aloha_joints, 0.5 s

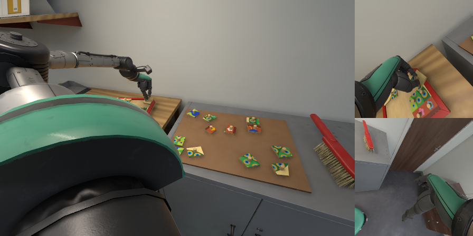R joints 108 96 -58 138 -82 94 -138, 319 -300 1205, 0 0 -100, 100 0 0, 96, tips 15 -12 123, 21 106 124, 4 106 125, -13 107 122, -28 104 102. L joints 53 118 -76 81 113 -34 0, 271 763 994, 0 0 -100, -78 -63 1, 1, tips 15 -34 124, 16 -56 126, 6 -44 67, -9 -41 59, -21 -41 53. Torso joints 289. Base. Head 60 35. Camera 79 77 1358, 36 71 -60, 86 -50 -7
[0.925, 2.057, -1.328, 1.410, 1.971, -0.590, 0.002, 0.01, 0.015, -0.034, 0.124, 0.016, -0.056, 0.126, 0.006, -0.044, 0.067, -0.009, -0.041, 0.059, -0.021, -0.041, 0.053, 1.887, 1.679, -1.019, 2.405, -1.434, 1.641, -2.402, 1.00, 0.015, -0.012, 0.123, 0.021, 0.106, 0.124, 0.004, 0.106, 0.125, -0.013, 0.107, 0.122, -0.028, 0.104, 0.102, 0.289, 0.000, 0.000, 0.000, 1.049, 0.606]

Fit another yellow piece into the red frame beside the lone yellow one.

[0.506, 1.987, -1.034, 1.296, 1.565, -0.696, 0.956, 0.00, 0.015, -0.040, 0.123, 0.017, -0.050, 0.124, 0.006, -0.044, 0.067, -0.010, -0.040, 0.060, -0.021, -0.041, 0.053, 1.888, 1.679, -1.019, 2.405, -1.433, 1.642, -2.401, 1.00, 0.015, -0.012, 0.123, 0.021, 0.106, 0.124, 0.004, 0.106, 0.125, -0.013, 0.107, 0.122, -0.028, 0.104, 0.102, 0.289, 0.000, 0.000, 0.000, 1.048, 0.606]
